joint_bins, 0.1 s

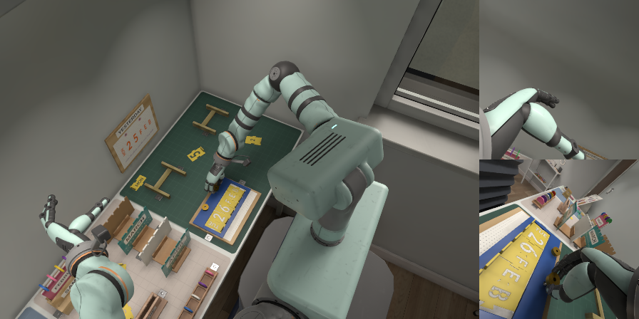R joints 84 59 -124 100 -10 11 77, 415 -194 48, 1 0 -100, 26 97 1, 18, tips 13 24 104, 20 55 105, 6 54 105. L joints 61 97 -21 128 -120 51 -67, 452 202 587, 44 -85 -28, -89 -45 -1, 81, tips 13 10 103, 18 -89 104, 3 -89 105. Torso joints 319. Base. Camera 38 335 1196, 26 -49 -83, -88 -47 0

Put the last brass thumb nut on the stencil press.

128 127 127 127 129 128 129 8 128 128 128 128 128 128 128 128 128 128 128 128 128 128 128 128 255 128 128 128 128 128 128 128 128 128 128 128 128 128
